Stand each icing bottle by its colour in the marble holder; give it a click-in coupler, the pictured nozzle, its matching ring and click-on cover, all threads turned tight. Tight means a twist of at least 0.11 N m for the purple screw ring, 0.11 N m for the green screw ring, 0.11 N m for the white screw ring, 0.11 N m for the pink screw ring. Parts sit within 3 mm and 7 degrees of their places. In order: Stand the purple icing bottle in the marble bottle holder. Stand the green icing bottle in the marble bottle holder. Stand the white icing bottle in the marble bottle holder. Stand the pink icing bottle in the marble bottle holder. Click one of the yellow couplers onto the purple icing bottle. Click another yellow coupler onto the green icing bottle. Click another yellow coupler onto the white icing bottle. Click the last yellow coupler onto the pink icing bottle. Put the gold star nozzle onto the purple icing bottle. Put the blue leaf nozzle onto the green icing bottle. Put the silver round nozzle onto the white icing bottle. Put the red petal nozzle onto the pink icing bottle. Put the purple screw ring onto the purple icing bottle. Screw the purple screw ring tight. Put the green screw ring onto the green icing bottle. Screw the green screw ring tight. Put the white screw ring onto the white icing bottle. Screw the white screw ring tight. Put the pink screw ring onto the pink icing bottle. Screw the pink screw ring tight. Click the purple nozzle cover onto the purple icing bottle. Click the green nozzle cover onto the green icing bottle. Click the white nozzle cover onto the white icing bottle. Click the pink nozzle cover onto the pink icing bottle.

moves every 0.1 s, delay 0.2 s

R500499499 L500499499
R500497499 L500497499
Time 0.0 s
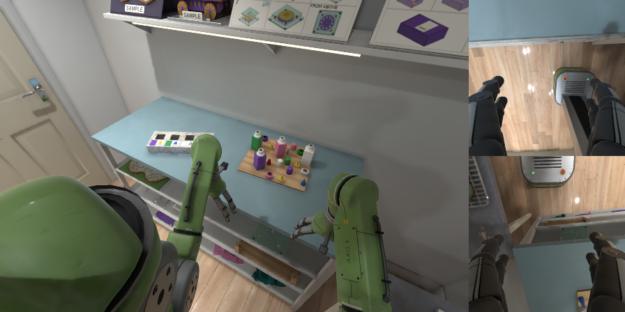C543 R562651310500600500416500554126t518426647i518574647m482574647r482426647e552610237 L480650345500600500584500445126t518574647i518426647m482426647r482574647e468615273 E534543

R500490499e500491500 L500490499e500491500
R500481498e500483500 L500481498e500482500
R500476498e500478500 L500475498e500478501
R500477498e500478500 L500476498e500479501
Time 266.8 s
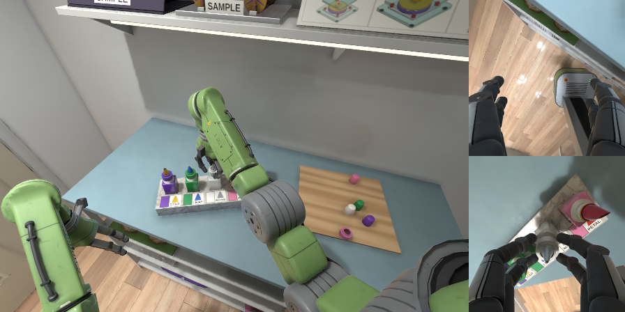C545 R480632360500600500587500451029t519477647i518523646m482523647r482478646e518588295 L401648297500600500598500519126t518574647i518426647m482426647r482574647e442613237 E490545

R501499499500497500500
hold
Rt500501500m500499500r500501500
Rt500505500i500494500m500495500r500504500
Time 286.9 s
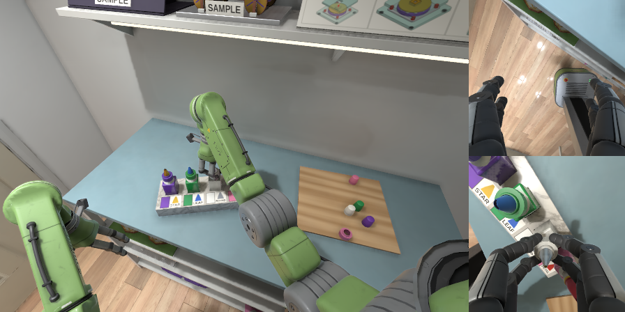C545 R481635360500600500542501591009t519486645i518511645m482514646r482485646e517599297 L401649297500600500598500519126t518574647i518426647m482426647r482574647e442614237 E490545

Rt499502499i500496497m500493496r500507497
Rt499494501i500506501m500504500r500497500
Rt499490502i500512502m500510501r500491501
Rt499490502i500513502m500510501r500490501
Rt500492501i500512501m500509501r500490501
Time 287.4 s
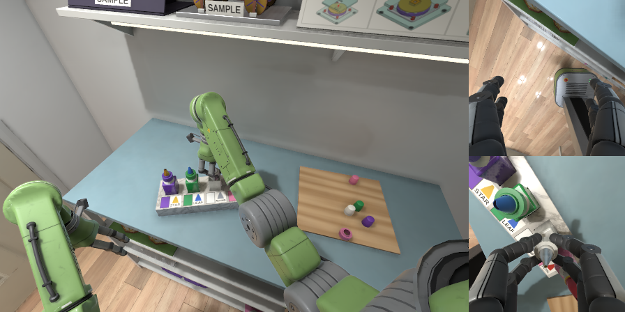C545 R481635360500600500543500590011t519485645i518512645m482515646r482485646e517599297 L401649297500600500598500519126t518574647i518426647m482426647r482574647e442614237 E490545

R501500499t500498500i500506500m500504500r500496500
Ri500501500m500501500r500499500
Rm500499500r500501500
Ri500498500
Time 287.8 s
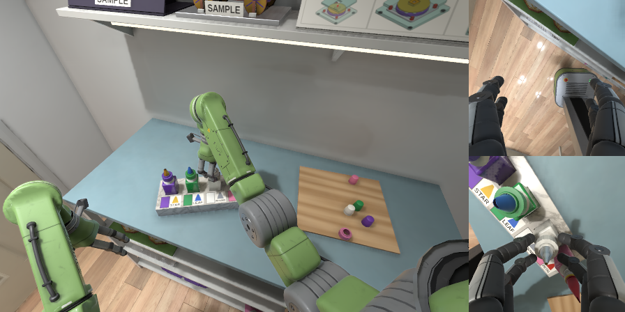C545 R481635360500600500543500590035t518475647i518525647m482525647r482475647e517599297 L401649297500600500598500519126t518574647i518426647m482426647r482574647e442614237 E490545

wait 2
R501498499 L501498499
R501493499e500491500 L501493499e499495501
R501485499e500482500 L501485499e499487501
R501477499e500477500 L501477499e499478501
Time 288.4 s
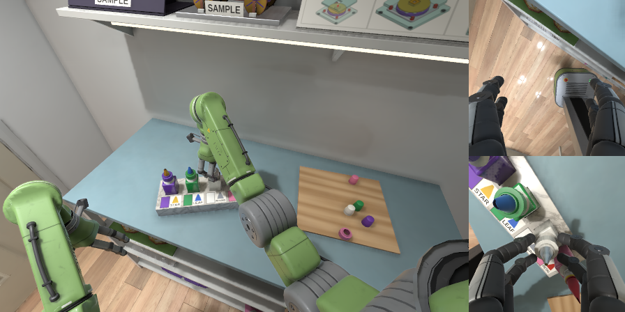C545 R481635360500600499543500590032t518476647i518524647m482524647r482476646e517599297 L401649297500600500598500519126t518574647i518426647m482426647r482574647e442614237 E490545

R501473498e500475501 L501473499e499474501
R501471498e500473501 L501471499e499474501
R501473499e500474501 L501473499e499476501
R501477499e500477501 L501477499e499478501
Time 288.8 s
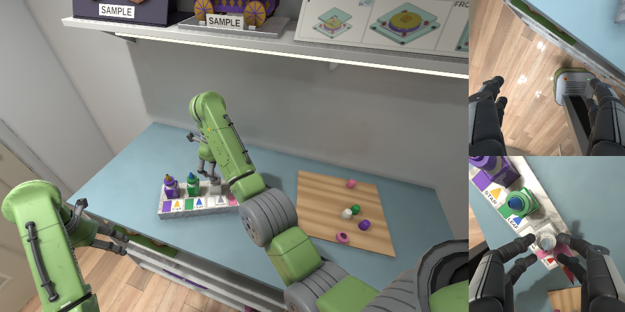C545 R481634360500600500543500590032t518476647i518524647m482524647r482476646e517597297 L401648297500600500598500519126t518574647i518426647m482426647r482574647e442613237 E490545

R501483499e500483501 L501484499e500482501
R501492499e500492501 L501492499e500490500
Le499497500
hold
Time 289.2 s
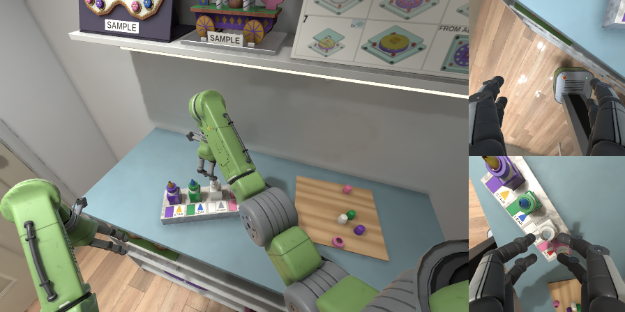C545 R481634360500600500543500590032t518476647i518524647m482524647r482476646e517597297 L401648297500600500598500519126t518574647i518426647m482426647r482574647e442613238 E490545

hold
hold
R508501493500495500500
R516505486500489500500
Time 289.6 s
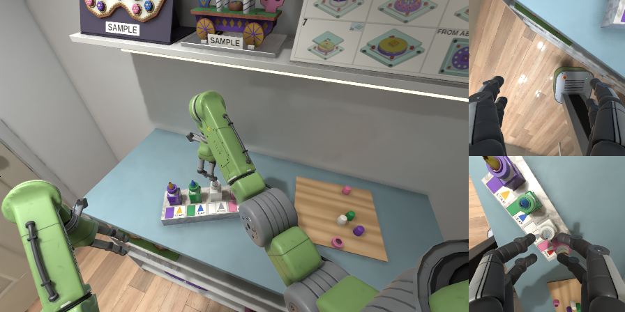C545 R481634360500600499543501590032t518476647i518524647m482524647r482476646e517597297 L401648297500600500598500519126t518574647i518426647m482426647r482574647e442613237 E490545

R526508481501482500500
R532511478501477500500
R537513477500474500500
R539515479499472500500
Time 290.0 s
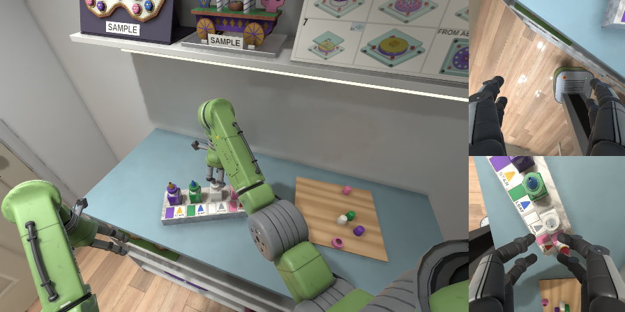C545 R488637354500600501525499597032t518476647i518524647m482524647r482476646e522600291 L401648297500600500598500519126t518574647i518426647m482426647r482574647e442613237 E490545

R540516482499471499500
R539517484499472499500
R539516486499472499500e518512480
R539516487500472500500e516516483
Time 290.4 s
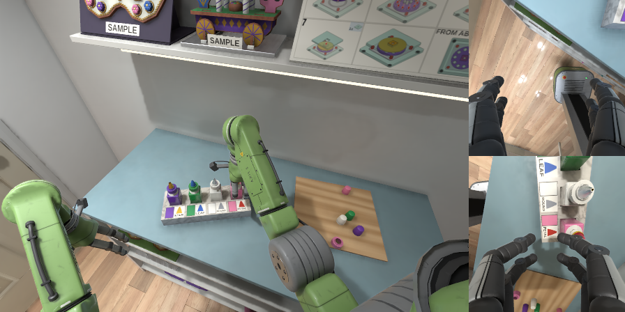C545 R505644347500600501484499599032t518476647i518524647m482524647r482476646e532605280 L401648297500600500598500519126t518574647i518426647m482426647r482574647e442613238 E490545

R540516489500472500500e515515484
R540516490499472499500e513512486
R539516491499472499500e512508487
R538516491500471499500e511509487 Le500499501
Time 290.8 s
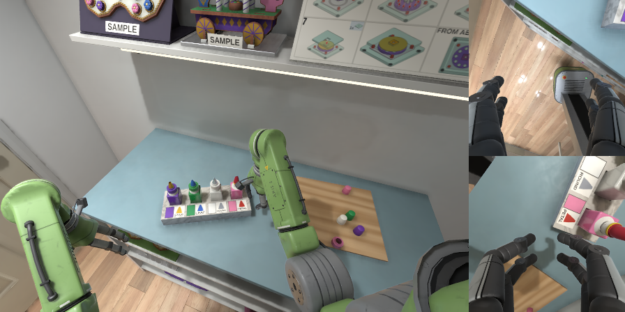C545 R521650342499600501445499584032t518476647i518524647m482524647r482476646e539610271 L401648297500600500598500519126t518574647i518426647m482426647r482574647e442613238 E490545

R538515491500472499500e510510488
R538515491500472500500
R539515491500472500500
R539515491500472499500e507507491 Le500499500
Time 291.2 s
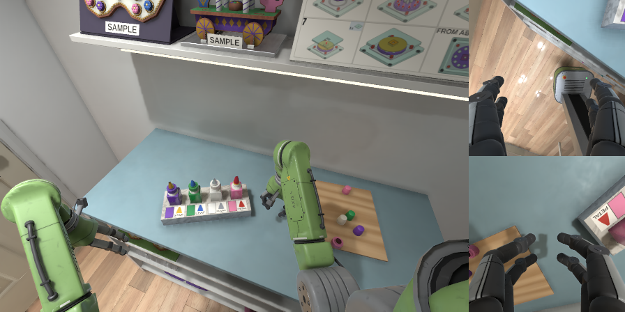C545 R538657339499600500416500554032t518476647i518524647m482524647r482476646e544615265 L401648297500600500598500519126t518574647i518426647m482426647r482574647e442613238 E490545

R539513491500472499500
R538510490500471499500
R538507488500471499500e505502493
R539506486500472499500e505505493
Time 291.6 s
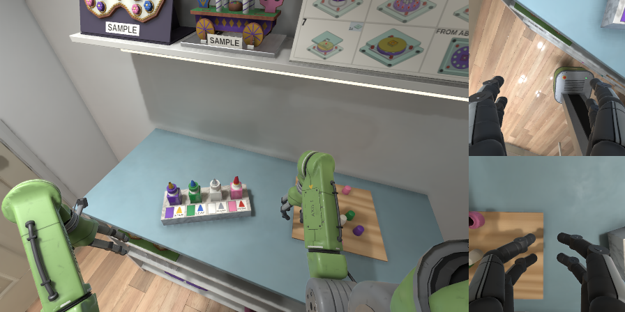C545 R555664335499600500401499515032t518476647i518524647m482524647r482476646e548618261 L401648297500600500598500519126t518574647i518426647m482426647r482574647e442613238 E490545

R539505485500472500500e505503494
R538504483500472500500e504500493
R537504480500473499500e503501492
R535505479500474499500e502502492
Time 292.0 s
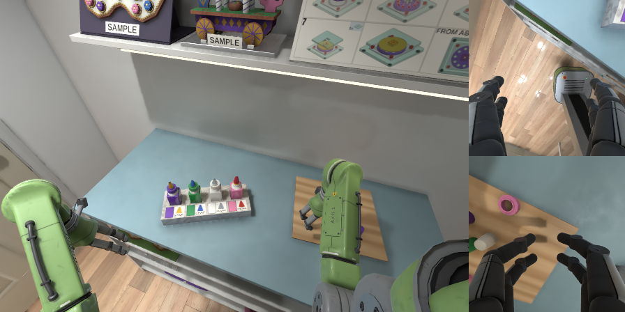C545 R571666330499600500404499473032t518476647i518524647m482524647r482476646e550619258 L401648297500600500598500519126t518574647i518426647m482426647r482574647e442613238 E490545

R530504480500477499500e502502493
R525503482500481499500e501504494
R518502485500486499500e500503496
R512502489500490499500e500500496
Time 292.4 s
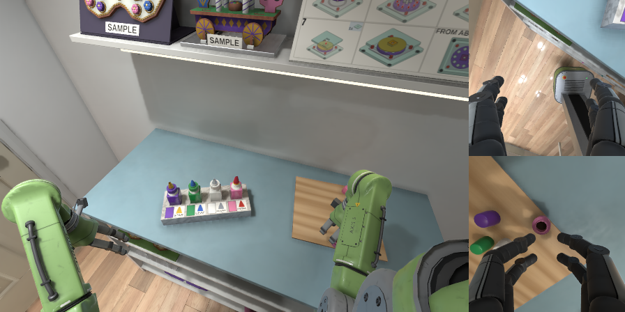C545 R585668322499600500420499441032t518476647i518524647m482524647r482476646e551619255 L401648297500600500598500519126t518574647i518426647m482426647r482574647e441613238 E490545

R506501493e500499498
Re500500500
R500499499500500500500
hold
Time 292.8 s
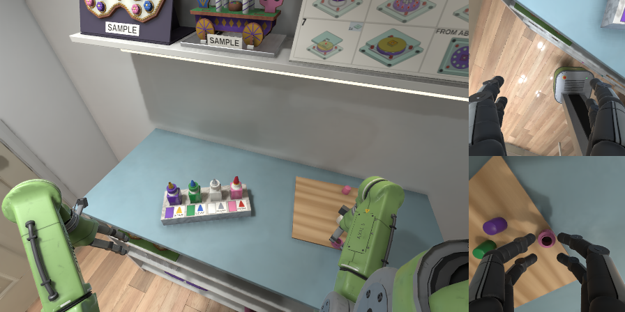C545 R590669318500600500427500431032t518476647i518524647m482524647r482476646e551620253 L401648297500600500598500519126t518574647i518426647m482426647r482574647e441613238 E490545

R500501499
R499507499
R499513500
R499517500
R500519499
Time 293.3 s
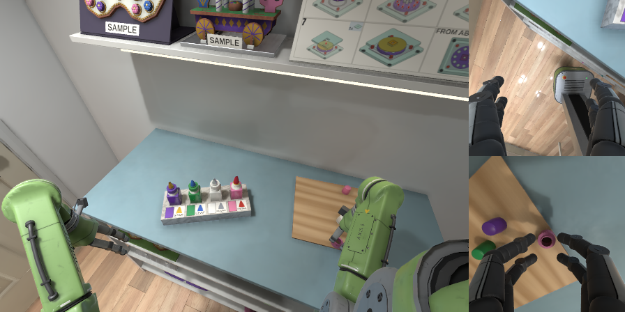C545 R590670318500600500427500431032t518476647i518524647m482524647r482476646e551620253 L401648297500600500598500519126t518574647i518426647m482426647r482574647e441613238 E490545

R500516499
R500512499
hold
R500501499
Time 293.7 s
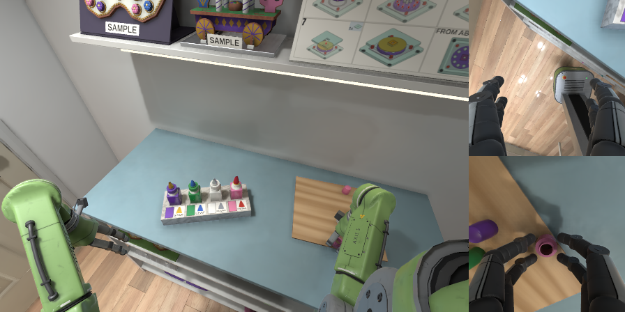C545 R590678318500600500427500431032t518476647i518524647m482524647r482476646e551624253 L401648297500600500598500519126t518574647i518426647m482426647r482574647e441613238 E490545

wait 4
R500500499
hold
hold
Rt500503500i500497500m500497500r500503500
Rt500509500i500491500m500491500r500508500
Rt500504500i500498500m500497500r500503500
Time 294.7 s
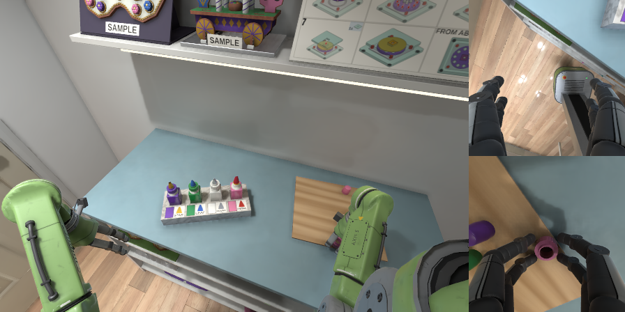C545 R590680319500600500427500431032t518476647i518524647m482524647r482476646e551625253 L401648297500600500598500519126t518574647i518426647m482426647r482574647e441613238 E490545

Rt500505498i500492498m500492498r500507498
Rt500509497i500487495m500486495r500513496
Rt500512495i500482493m500482493r500518493
Rt500510497r500515495
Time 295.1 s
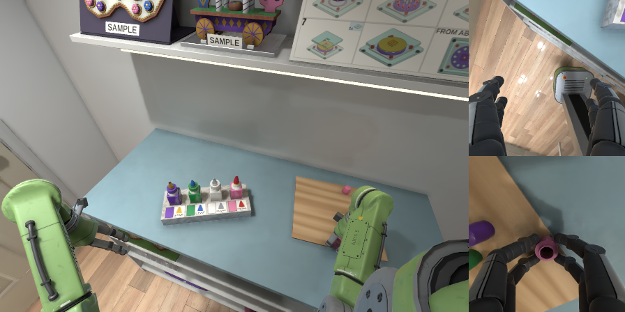C545 R590680319500600500427500431021t518482646i518519646m482518646r482481646e551625253 L401648297500600500598500519126t518574647i518426647m482426647r482574647e442613238 E490545

Ri500487495m500487495
R499498499
R498490500500499500500
R497481503500497500500
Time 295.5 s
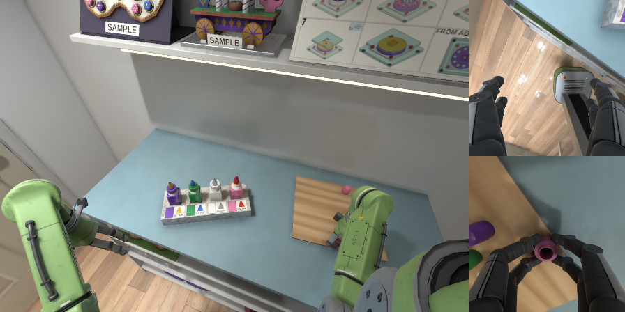C545 R590680319500600500427500431012t519486645i518513645m482514645r482485645e551625253 L401648297500600500598500519126t518574647i518426647m482426647r482574647e441613238 E490545

R489476511500490500500
R481476519500483500500
R474479525500478500500
R470481527500474500500
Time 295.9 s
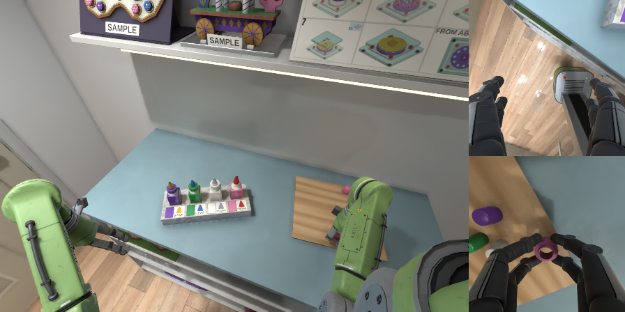C545 R586672322500600500435500424012t519486645i518513645m482514645r482485645e551622254 L401648297500600500598500519126t518574647i518426647m482426647r482574647e441613238 E490545

R468482526500473500500e500494517 Le500499500
R467483523500473501500
R466484520500473501500e497495515
R466484518501472501500e496493514
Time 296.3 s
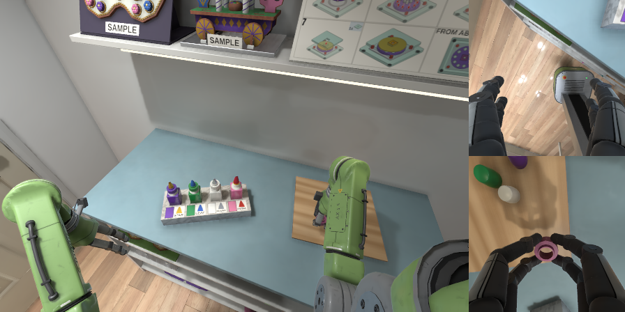C545 R575665332501600499463500407012t519486645i518513645m482514645r482485645e551618260 L401648297500600500598500519126t518574647i518426647m482426647r482574647e442613238 E490545

R466485517501472501500e495492514
R465484516500473501500e494493515
R465484514500473500500i500489496e493493515
R466485513500473500500e492493514
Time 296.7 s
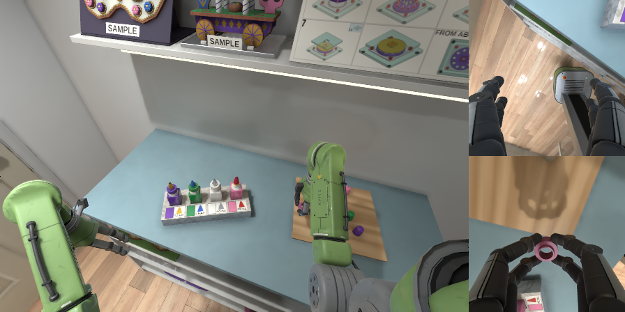C545 R558658341500600500509500400012t519486645i518513645m482514645r482485645e549615267 L401648297500600500598500519126t518574647i518426647m482426647r482574647e442613238 E490545

R466485513501473501500e491493514
R465485512501473501500
R464484512500473501500 L500499499
R464484511500473500500
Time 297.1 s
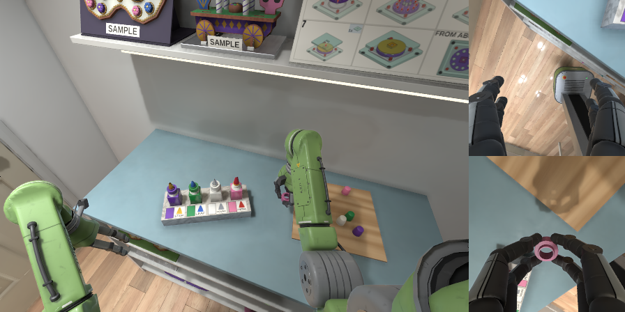C545 R543652347501600500548500412012t519486645i518513645m482514645r482485645e546612273 L401649297500600500598500519126t518574647i518426647m482426647r482574647e442614238 E490545

R464484511500473500500
R464484512500473501500e487489517
R463483513501473501500
R463484513501473501500
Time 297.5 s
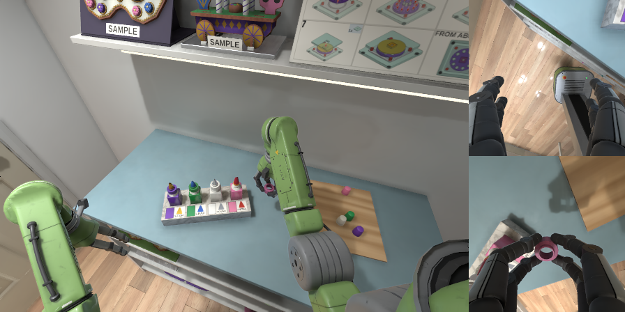C545 R527646352501600499579499438012t519486645i518514645m482514645r482485645e541606279 L401649297500600500598500519126t518574647i518426647m482426647r482574647e442614238 E490545

R463484513500473501500t499509496i501488496m501488495r501514494
R464486513500475501500
R469492512501479501500
R475500510501483500500
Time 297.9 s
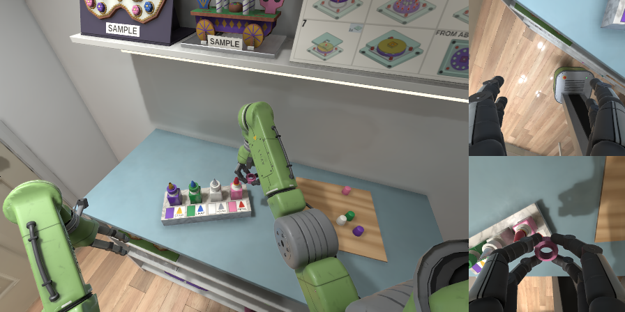C545 R513640357501600499595499470012t519486645i518513645m482514645r482485645e534599287 L401648297500600500598500519126t518574647i518426647m482426647r482574647e442614237 E490545

R482505507501487500500t499508497i501488495m501487495r501514494
R489507505501492501500
R495505502501496501500
Rt499507497i501488495m501486495r501514494
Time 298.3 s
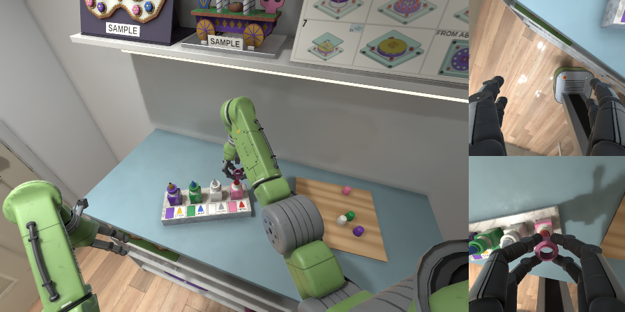C545 R501640362501600500600499498011t519487645i518513645m482514645r482486645e528596292 L401649297500600500598500519126t518574647i518426647m482426647r482574647e442613237 E490545

Ri501489495m501486494r501514494
Ri501489495m501486494r501514494
Ri501489495m501486494r501514494
Ri501489496m501486494r501514494
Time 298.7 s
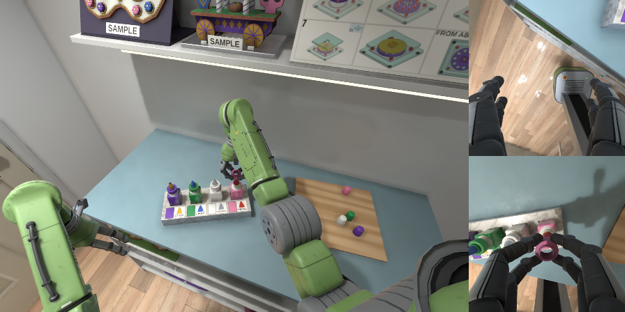C545 R500641363500600500600500500010t519487645i518513645m482515646r482485645e527597293 L401649297500600500598500519126t518574647i518426647m482426647r482574647e442613237 E490545

R501501499i500489496r500513495
R502504499499500501500
R503509499
R502515499
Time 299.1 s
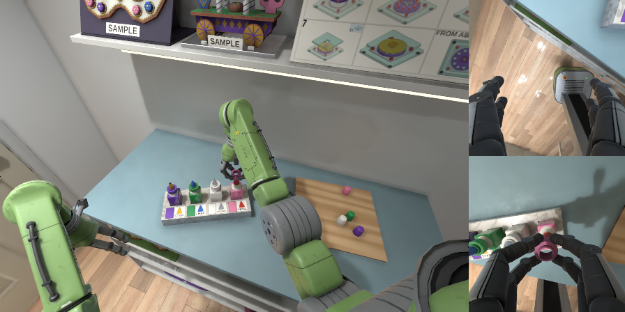C545 R500641363500600500600500500007t519488644i518512645m482514645r482485645e528597293 L401649297500600500598500519126t518574647i518426647m482426647r482574647e442613237 E490545

R501518498
R501515499
R501512499
R501511499
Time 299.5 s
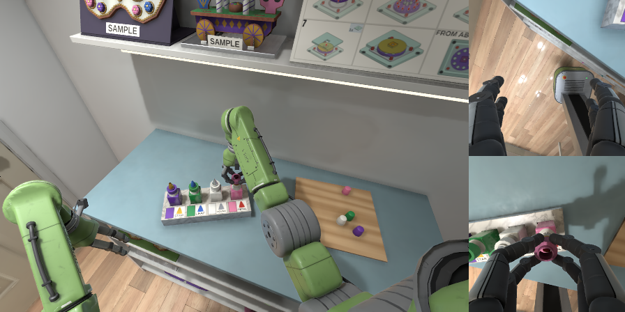C545 R500648363500600499600500500006t519489644i518511645m482514645r482484646e528601293 L401649297500600500598500519126t518574647i518426647m482426647r482574647e442613237 E490545

R501508499500512500500
R501504499500533500500
R501503498500547500500
R501500498500552500500
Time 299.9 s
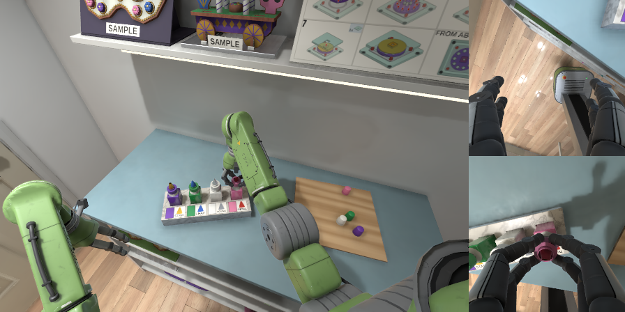C545 R500652363500600499599500487006t519489644i518511644m482514645r482483646e528604293 L401649297500600500598500519126t518574647i518426647m482426647r482574647e442614238 E490545

R501500499500553499500
R501500499500552499500
R500500499501552500500
R500500499501553500500
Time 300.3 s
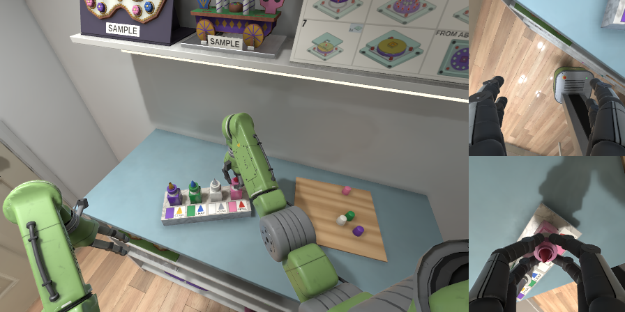C545 R500652363500600499562500422006t519489644i518511645m482514645r482483646e528608293 L401649297500600500598500519126t518574647i518426647m482426647r482574647e442613238 E490545

R500500498500553500500
R501500499499552500500e499502503
R501500499499552499500e499499502
R500500499500553499500e499499502
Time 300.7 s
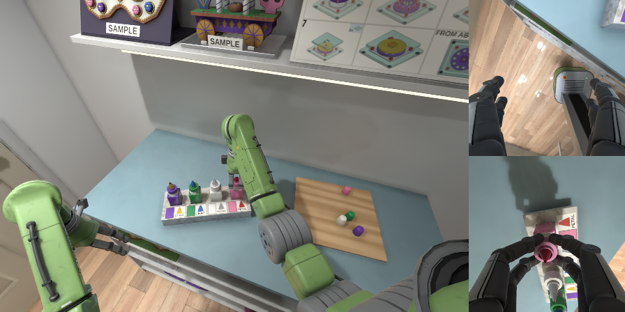C545 R500652362499600500489500401006t519489644i518511645m482514645r482483646e528613294 L401649297500600500598500519126t518574647i518426647m482426647r482574647e442614238 E490545

R500500499500553500500e499499501
R500500499500552500500
R501500499500552500500e499499502 Le500501501
R501500499500553500500e499498502
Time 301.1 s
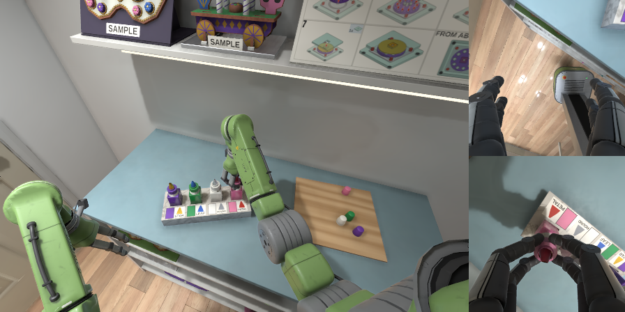C545 R500652363499600501422500437006t519489644i518511645m482514645r482483646e528613294 L401649297500600500598500519126t518574647i518426647m482426647r482574647e442614237 E490545

R501500499499553500500e499497501 Le499501501
R500500499499552500500
R501500500500552500500
R501500500500553500500
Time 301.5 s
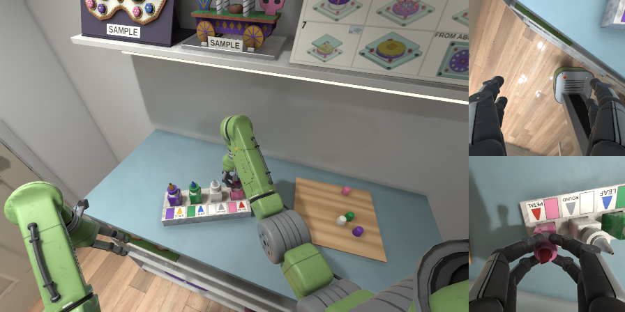C545 R500653363500600501400500501006t519489644i518511645m482514645r482483646e527613294 L401649297500600500598500519126t518574647i518426647m482426647r482574647e442615238 E490545

R501500500500553500500
R501500499500552500500
R501500499500552501500
R501500499500553501500
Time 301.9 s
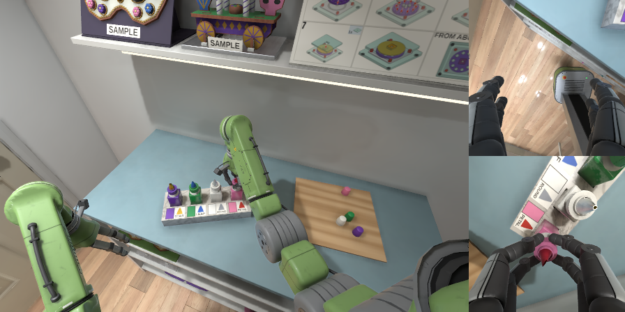C545 R500653363501600500437500577006t519489644i518511645m482514645r482483646e526616295 L401650297500600500598500519126t518574647i518426647m482426647r482574647e442615238 E490545

R502500499500553500500
R502500499500552500500
R501500499500540501500
R501500499500520501500
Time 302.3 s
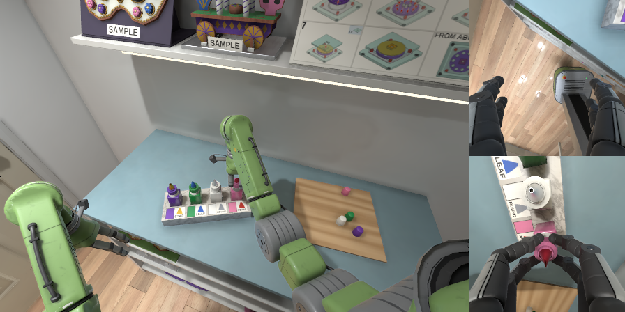C545 R500653363501600500509500600006t519489644i518511645m482514645r482483646e526618296 L401650297500600500598500519126t518574647i518426647m482426647r482574647e442615237 E490545

hold
hold
R501500499500500500500m500487495
Rt499501499i500495497m500492497r500510496
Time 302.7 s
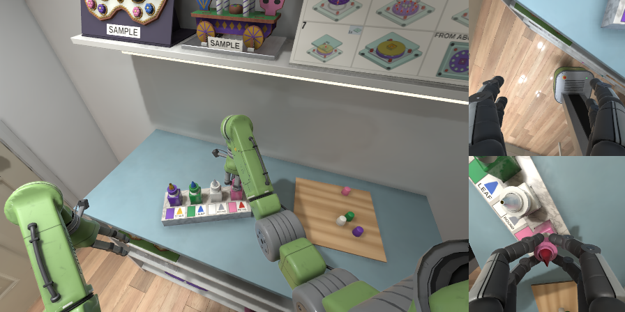C545 R500653363500600499536500593006t519489644i518511645m482514645r482483646e526618296 L401650297500600500598500519126t518574647i518426647m482426647r482574647e442615238 E490545

Rt499494501i500505500m500501500r500501499
Rt499489503i500511502m500508502r500495501
Rt499489503i500512503m500509502r500494501
Rt499489502m500508501
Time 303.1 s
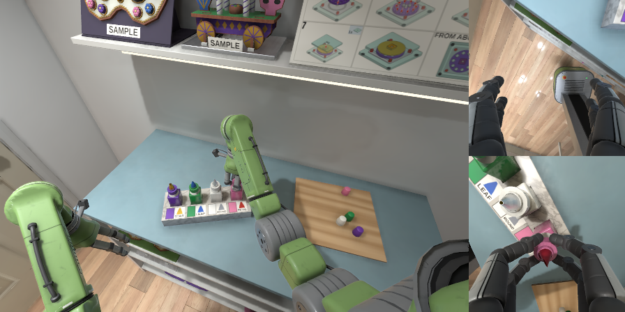C545 R500653363501600499537500593009t519487644i518513644m482515645r482482646e526618297 L401650297500600500598500519126t518574647i518426647m482426647r482574647e442615238 E490545

Rt499493501m500504500
Rt500499500i500501500m500501500r500499500
R500498498501496500500t500502500
R500499498500478500500
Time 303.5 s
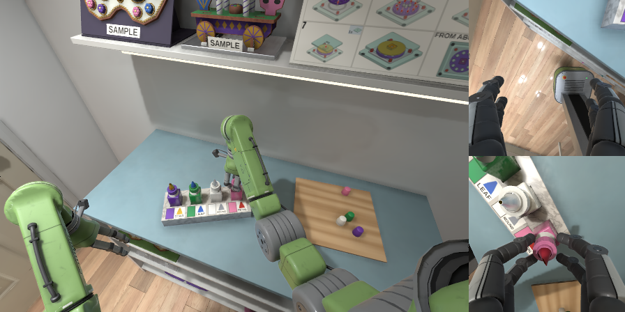C545 R500654363501600499536501593032t518475647i518523647m482523646r482477647e526618296 L401650297500600500598500519126t518574647i518426647m482426647r482574647e442615237 E490545

R501499499500458500500
R501499499500448500500
R501499499500446500500
R501499499500447500500
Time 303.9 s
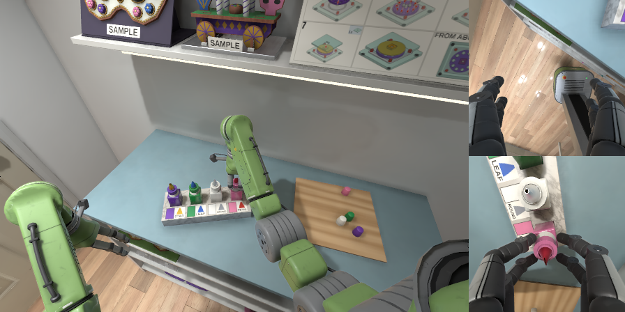C545 R500653363501600500495500600029t518477647i518523647m482523647r482477646e527617296 L401650297500600500598500519126t518574647i518426647m482426647r482574647e442615237 E490545

R501499498500447500500
R501499498500447500500
R501499499500447500500
R501499499500447500500
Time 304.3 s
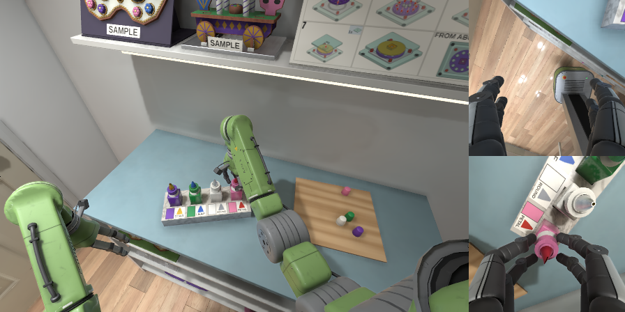C545 R500653363501600500425500567029t518477647i518523647m482523647r482477646e527614294 L401650297500600500598500519126t518574647i518426647m482426647r482574647e442615237 E490545

R501499499500447500500
R500500498500447500500
R501499499500446500500
R501499499500447500500
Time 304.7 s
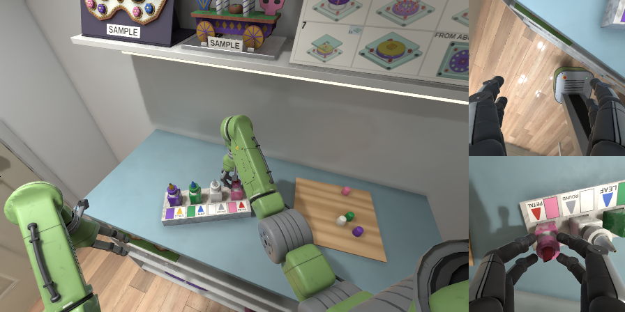C545 R500653363500600501400500504029t518477647i518523647m482523647r482477646e527611293 L401650297500600500598500519126t518574647i518426647m482426647r482574647e442615237 E490545

R501499499500447500500
R501499499500447500500
R500499499500447500500
R500499499500446500500
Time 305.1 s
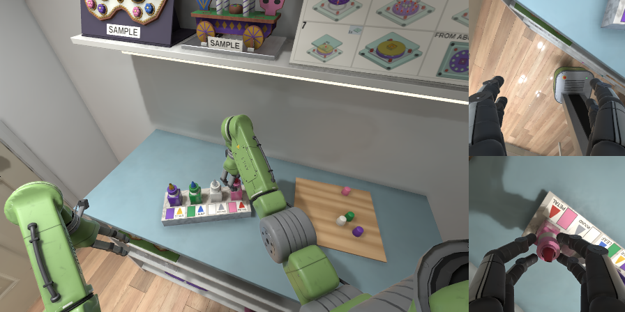C545 R500653363500600500435500424029t518477647i518523647m482523647r482477646e528608292 L401650297500600500598500519126t518574647i518426647m482426647r482574647e442615238 E490545

R501499499500446500500
R501500498500447500500
R501500498500447500500
R501499499500447500500
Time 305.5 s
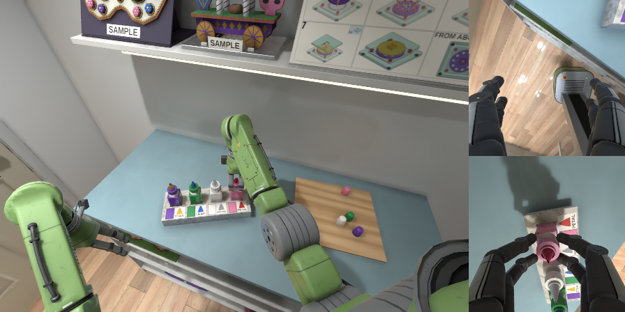C545 R500653363500600500508500400029t518477647i518523647m482523647r482477646e528604292 L401650297500600500598500519126t518574647i518426647m482426647r482574647e442615237 E490545

R501499500501447500500
R500499499500446501500
R500500498500450500500e500496501
R501499499500469500500
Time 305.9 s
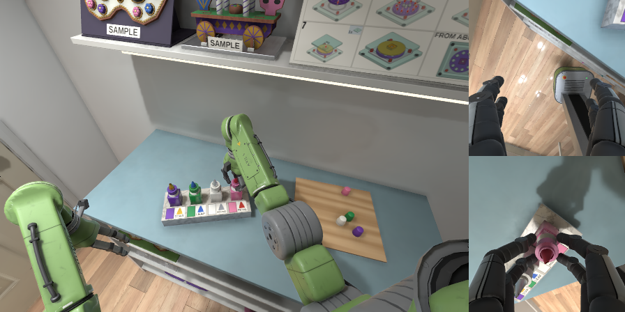C545 R500653363500600500577500436029t518477647i518523647m482523647r482477646e528600291 L401650297500600500598500519126t518574647i518426647m482426647r482574647e442615237 E490545

R501499499500488500500
hold
hold
Rt500503500i500497500m500497500r500503500
